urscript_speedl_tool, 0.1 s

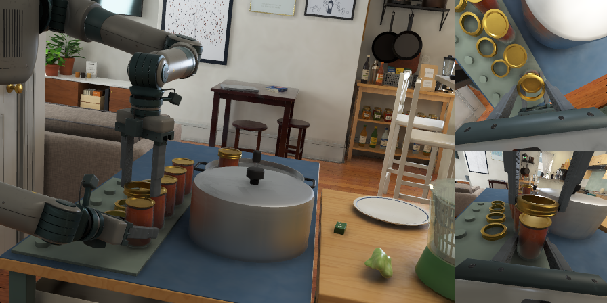R -150 493 1117, 48 34 81, 86 0 -51, 65. L -155 391 1112, 0 100 0, 85 0 -53, 73. Base. Camera 535, 3 25 97, 99 -10 0

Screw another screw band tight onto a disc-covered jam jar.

speedl(in_tool([0.000, 0.000, 0.000, 0.00, 0.00, 0.00]), a=5) # right
rq_move(142) # right
speedl(in_tool([0.000, 0.000, 0.030, 0.00, 0.00, 0.00]), a=5) # left
rq_move(121) # left
set_base([0.000, 0.000, 0.00])
